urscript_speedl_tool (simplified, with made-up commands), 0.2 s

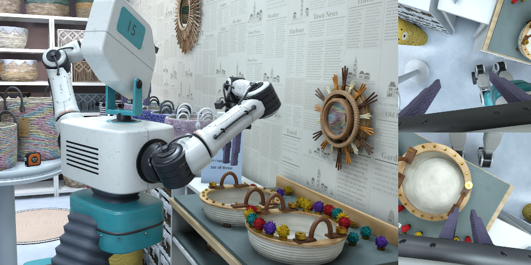R 113 308 1471, -5 100 -4, -63 0 77, 30. L -238 118 1625, 0 100 0, 70 0 -71, 128. Base. Camera 1274, 0 14 99, 100 -2 0

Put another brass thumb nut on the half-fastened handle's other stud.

right: speedl(in_tool([-0.125, -0.015, 0.006, 0.14, 0.11, -1.69]), a=5)
right: rq_move(196)
left: speedl(in_tool([0.000, 0.000, 0.000, 0.00, 0.00, 0.00]), a=5)
left: rq_move(0)
set_base([0.000, 0.000, 0.00])
